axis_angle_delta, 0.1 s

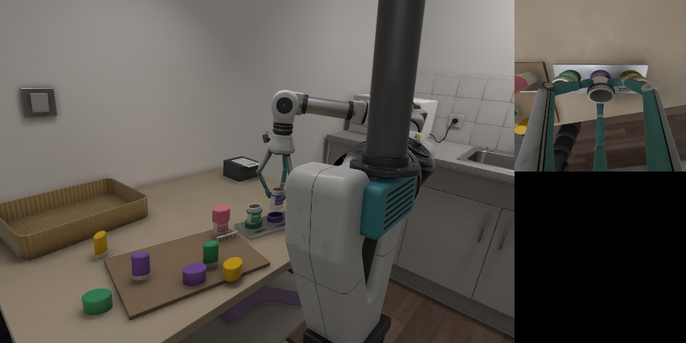R 436 -343 99, 0 0 -100, -68 -74 0, 33, tips 0 -22 198, 19 12 199, -21 12 199. Camera -140 418 497, 62 -71 -32, -74 -67 6

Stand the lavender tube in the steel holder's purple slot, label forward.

position: 0.1 0.1 -1.1; rotation: -0.34 0.71 0.61 2.5; gripper: 1.8; thumb: 0.0 0.6 -0.2; index: -1.4 -0.5 -0.4; middle: 1.6 -0.7 -0.5
